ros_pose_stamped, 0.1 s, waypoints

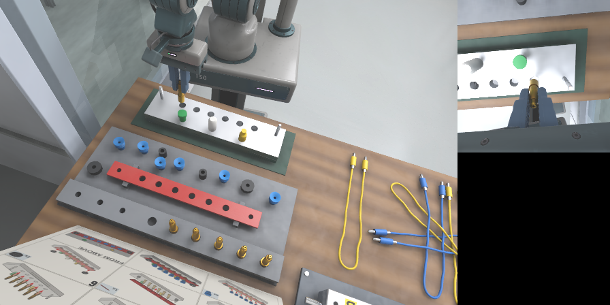R 356 -72 97, 0 0 -100, -14 -99 0, 11. Camera 812 80 588, -53 -2 -85, -18 98 9
pose: {position: {x: 0.3564, y: -0.0725, z: 0.0970}, orientation: {x: -0.998, y: 0.069, z: -0.001, w: 0.002}}
gripper: {position: 0.0108}

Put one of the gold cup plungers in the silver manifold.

pose: {position: {x: 0.3529, y: -0.0726, z: 0.0865}, orientation: {x: -0.998, y: 0.070, z: 0.003, w: 0.000}}
gripper: {position: 0.0000}
